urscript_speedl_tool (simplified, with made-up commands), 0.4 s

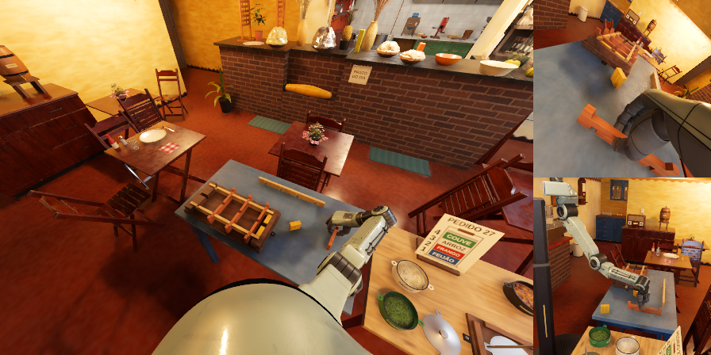R 349 843 429, 0 100 0, -83 0 56, 12, tips 20 40 149, 31 70 150, 8 72 149, -14 48 79. Base. Head -7 46. Camera 887, 0 72 69, 100 0 0

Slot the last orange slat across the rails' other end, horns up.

speedl(in_tool([0.001, 0.002, -0.020, 0.00, 0.00, 0.00]), a=5)
rq_move(255)
set_thumb([0.003, 0.038, -0.013])
set_index([-0.004, -0.022, -0.007])
set_middle([-0.002, -0.019, -0.006])
set_ring([0.000, 0.000, -0.013])
set_base([0.000, 0.000, 0.000])
set_head([0.00, 0.00])
